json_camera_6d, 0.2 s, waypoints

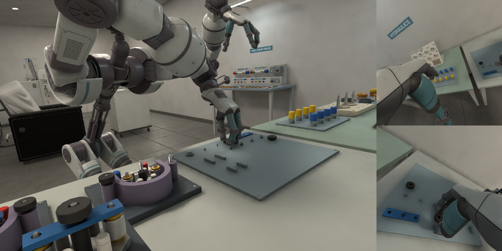R 133 40 752, 8 97 23, 37 18 -91, 37, tips 22 29 153, 34 87 154, 9 86 154. L 239 -371 1046, 8 97 23, -83 -6 55, 119, tips 22 14 152, 30 -130 154, 6 -130 154. Camera 241, -7 -97 -23
{"right": {"position": [0.133, 0.040, 0.752], "rotation": [0.926, -0.154, 0.345, 0.370, 0.182, -0.911], "gripper": 0.037, "thumb": [0.022, 0.029, 0.153], "index": [0.034, 0.087, 0.154], "middle": [0.009, 0.086, 0.154]}, "left": {"position": [0.239, -0.371, 1.046], "rotation": [-0.549, 0.231, -0.803, -0.832, -0.063, 0.551], "gripper": 0.119, "thumb": [0.022, 0.014, 0.152], "index": [0.030, -0.130, 0.154], "middle": [0.006, -0.130, 0.154]}}

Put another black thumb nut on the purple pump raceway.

{"right": {"position": [0.133, 0.040, 0.752], "rotation": [0.926, -0.154, 0.345, 0.370, 0.183, -0.911], "gripper": 0.034, "thumb": [0.022, 0.032, 0.153], "index": [0.034, 0.084, 0.154], "middle": [0.009, 0.083, 0.154]}, "left": {"position": [0.239, -0.371, 1.046], "rotation": [-0.549, 0.231, -0.803, -0.832, -0.063, 0.551], "gripper": 0.119, "thumb": [0.022, 0.014, 0.152], "index": [0.030, -0.130, 0.154], "middle": [0.006, -0.130, 0.154]}}
